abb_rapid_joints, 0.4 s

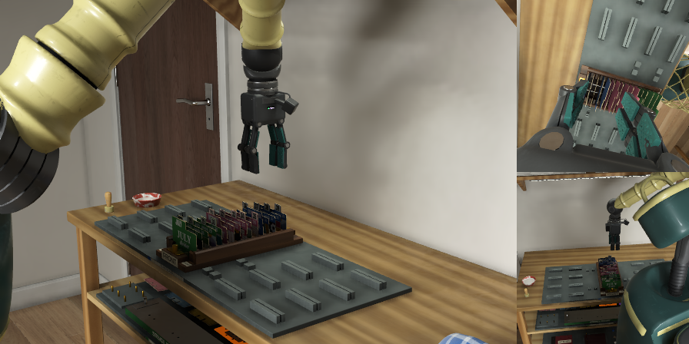R joints 142 21 23 105 -41 -51 -34, 736 -188 203, 1 0 -100, -93 36 -1, 58. Torso joints 602. Camera -486 -1029 541, 80 56 -24, 57 -82 -2
MoveAbsJ [141.5,21.1,23.5,104.6,-40.9,-50.7,-33.5], vmax, fine, tool0;
g_MoveTo 58.4;
Set_torso [602.3];

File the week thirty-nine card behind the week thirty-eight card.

MoveAbsJ [145.7,21.1,23.9,109.6,-40.0,-50.9,-31.2], vmax, fine, tool0;
g_MoveTo 79.6;
